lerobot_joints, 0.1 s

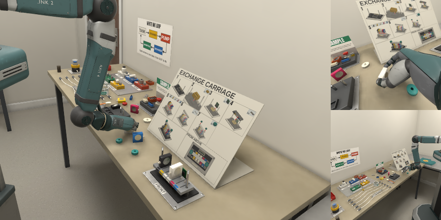R joints 45 84 115 -81 66, 416 -304 35, 80 -3 -60, -3 -100 1, 25, tips 15 18 124, 15 73 126, 7 43 74. Torso joints 836. Base. Camera -479 -528 541, 90 8 -42, 12 -99 7
{"j1.pos": 45.0, "j2.pos": 83.7, "j3.pos": 115.3, "j4.pos": -80.8, "j5.pos": 65.6, "grip.pos": 26, "thumb_x.pos": 15.0, "thumb_y.pos": 18.5, "thumb_z.pos": 124.4, "index_x.pos": 15.0, "index_y.pos": 73.1, "index_z.pos": 125.7, "middle_x.pos": 6.7, "middle_y.pos": 43.5, "middle_z.pos": 74.1, "t1.pos": 835.6, "forward.pos": 0.0, "left.pos": 0.0, "turn_left.pos": 0.0}

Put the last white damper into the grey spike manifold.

{"j1.pos": 45.0, "j2.pos": 84.0, "j3.pos": 115.1, "j4.pos": -80.8, "j5.pos": 65.6, "grip.pos": 24, "thumb_x.pos": 15.1, "thumb_y.pos": 20.0, "thumb_z.pos": 124.4, "index_x.pos": 14.9, "index_y.pos": 68.9, "index_z.pos": 125.7, "middle_x.pos": 6.7, "middle_y.pos": 43.7, "middle_z.pos": 73.3, "t1.pos": 835.5, "forward.pos": 0.4, "left.pos": 0.0, "turn_left.pos": 0.0}
